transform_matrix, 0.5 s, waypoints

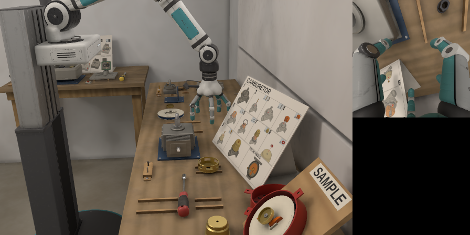R 646 -132 945, 0 0 -100, 95 31 0, 135, tips 0 -75 147, 72 -24 147, 44 61 147, -45 61 146, -72 -23 147. Base. Camera 502 -1550 1446, 0 94 -34, 100 -2 -4
matrix: -0.310 0.951 0.003 0.646 0.951 0.310 0.001 -0.132 0.000 0.003 -1.000 0.945; gripper: 0.135; thumb: 0.000 -0.075 0.147; index: 0.072 -0.024 0.147; middle: 0.044 0.061 0.147; ring: -0.045 0.061 0.146; little: -0.072 -0.023 0.147
base: 0.000 0.000 0.000

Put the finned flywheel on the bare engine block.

matrix: -0.306 0.952 0.003 0.647 0.952 0.306 0.000 -0.131 -0.001 0.003 -1.000 0.945; gripper: 0.136; thumb: 0.000 -0.075 0.146; index: 0.071 -0.024 0.146; ring: -0.047 0.061 0.146; little: -0.071 -0.023 0.146
base: -0.001 -0.007 -0.002
